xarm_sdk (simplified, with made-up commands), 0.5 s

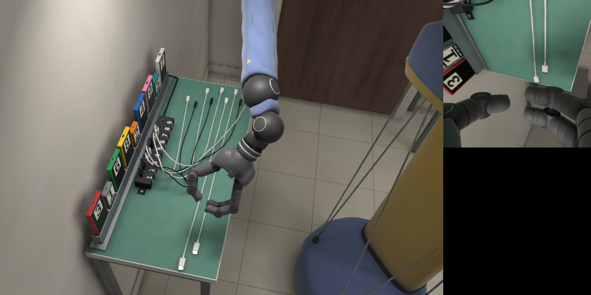R 683 -171 945, 69 12 -71, -56 71 -43, 17, tips 0 -21 158, 15 19 160, -15 19 160. Base. Camera 896 324 1889, -28 -54 -79, -91 41 4
arm.set_servo_cartesian([682.6, -171.4, 944.8, -149.0, 34.1, -123.0])
arm.set_gripper_position(97)
arm.move_thumb(0.0, -20.7, 158.2)
arm.move_index(15.2, 19.0, 160.2)
arm.move_middle(-15.2, 19.5, 160.1)
base.move(0.0, 0.0, 0.0)

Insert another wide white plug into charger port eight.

arm.set_servo_cartesian([689.9, -156.9, 926.7, -154.1, 24.4, -120.3])
arm.set_gripper_position(98)
arm.move_thumb(0.0, -20.6, 158.2)
arm.move_index(15.2, 18.7, 160.2)
arm.move_middle(-15.2, 19.9, 160.0)
base.move(0.0, 0.1, 0.0)
